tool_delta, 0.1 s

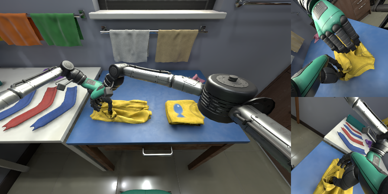R -201 400 314, -1 100 -9, -100 0 3, 38, tips 15 20 124, 21 73 126, 4 73 125, -13 73 122, -28 76 109. L -263 445 414, 0 100 -1, -100 0 -4, 0, tips 17 -47 124, 23 -62 126, 2 -49 125, -12 -48 122, -28 -50 109. Base. Head 0 33. Camera 1218, 0 71 70, 100 0 0

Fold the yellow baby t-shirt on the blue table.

R501503495500498500501t500500500i500500500m500501500r500500500l500500500 L500500500t503467480i497523491m503509495r500500500l500499500 B500500500
